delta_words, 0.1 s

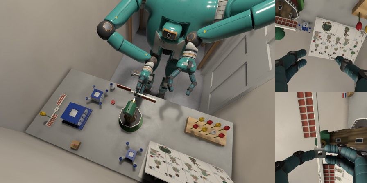R 13 621 303, -37 -2 -93, 0 100 -2, 17, tips 0 -20 130, 12 15 131, -12 15 130. L 212 543 289, -23 51 -83, 97 12 -19, 63, tips 0 41 145, 12 -40 147, -12 -40 147. Base. Camera 832, 3 89 46, 100 -3 0

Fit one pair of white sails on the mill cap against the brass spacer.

R down 3 near 8 tipnear 2 cw 1 close 15t500507497i500495498m500495498 L right 0 open 1t500500500i500500500m500500500
